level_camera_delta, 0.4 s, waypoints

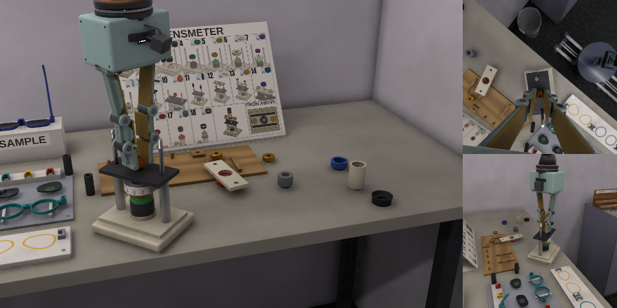R -168 393 855, 0 100 0, -68 0 -73, 20. Base. Camera 547, 0 42 91, 100 1 0

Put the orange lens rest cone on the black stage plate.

R500509500500500500480 B500500500
